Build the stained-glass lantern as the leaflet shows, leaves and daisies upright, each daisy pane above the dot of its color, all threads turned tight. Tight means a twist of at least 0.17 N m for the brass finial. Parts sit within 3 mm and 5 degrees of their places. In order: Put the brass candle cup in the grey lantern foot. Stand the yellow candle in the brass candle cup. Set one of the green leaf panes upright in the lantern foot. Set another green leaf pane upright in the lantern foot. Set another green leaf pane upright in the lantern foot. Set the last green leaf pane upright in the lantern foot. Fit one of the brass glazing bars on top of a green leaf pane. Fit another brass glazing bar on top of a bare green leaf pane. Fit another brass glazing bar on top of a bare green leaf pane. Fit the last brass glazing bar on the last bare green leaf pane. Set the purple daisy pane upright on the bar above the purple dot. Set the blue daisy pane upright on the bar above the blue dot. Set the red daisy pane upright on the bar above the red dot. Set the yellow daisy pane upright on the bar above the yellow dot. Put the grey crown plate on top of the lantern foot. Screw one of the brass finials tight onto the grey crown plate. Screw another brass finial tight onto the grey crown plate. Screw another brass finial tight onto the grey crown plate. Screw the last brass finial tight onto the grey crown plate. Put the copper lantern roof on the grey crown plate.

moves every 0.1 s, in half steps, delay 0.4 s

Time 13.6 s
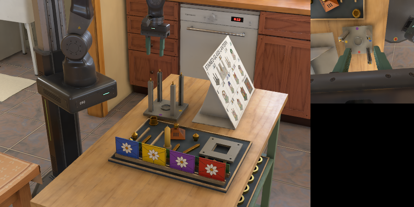C527 R505673687497600494407500536047e435558714

R495604464503504497500
R497604475
R497602486501502498500
R498598495
R498582499
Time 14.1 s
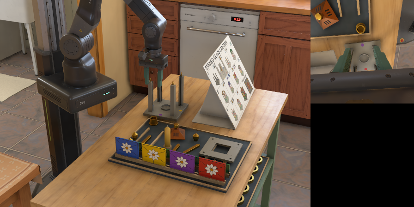C527 R503699670499600499409500542047e457564704

R498560499
R497530501
R497508501
hold
hold
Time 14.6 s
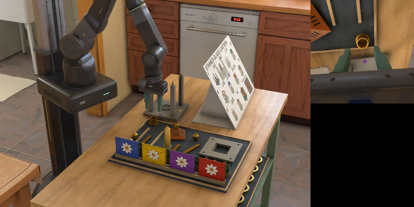C527 R503724667500600500410500543047e480578693

hold
hold
R499498502
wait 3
R497518501
R496536500
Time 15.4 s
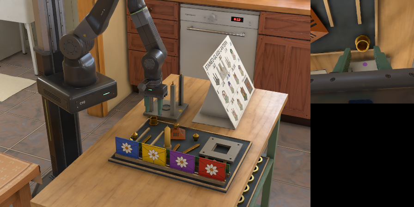C527 R503727667500600500410500543047e483581692

R497538501
R497530501
R497524501
R498520499500500500460
R498512499500500500460
R497504501500500500460
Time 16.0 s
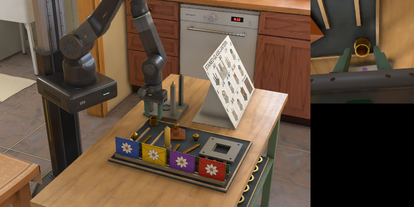C527 R503733667500600500410500543047e488585690

hold
R498498499500500500469
hold
R498492499
R499466502
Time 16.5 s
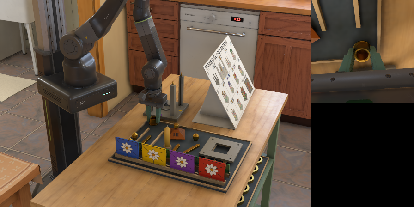C527 R503737667500600500410500543031e492589689

R499438502
R499418504
R501414509
R505414519500498500500
R512418530
R520420553500498500500
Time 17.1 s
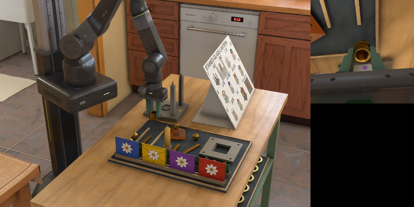C527 R503726667500600500410500543031e483580692

R531424574500496500500
R537438592500496500500
R540456600500496500500
R536472589502496501500
R529486569502496501500
